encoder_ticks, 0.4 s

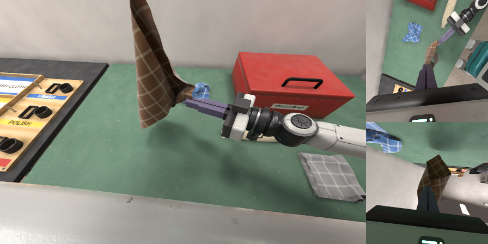R joints 71 60 -93 130 156 5 -86, 419 12 987, 39 91 -14, -92 39 0, 2. L joints 152 14 -121 70 142 -101 165, 437 109 1230, 11 3 -99, -86 -50 -11, 2. Torso joints 310. Base. Head 6 54. Camera 142 7 1269, 58 6 -81, 10 -99 0
2855,2728,985,3533,3822,2110,1073,2,3779,2210,673,2847,3666,902,3922,2,310,0,0,2048,2114,2667

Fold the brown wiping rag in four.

2929,2754,982,3497,3740,1960,1208,0,3789,2288,676,2911,3671,931,3861,0,310,0,0,2048,2114,2667
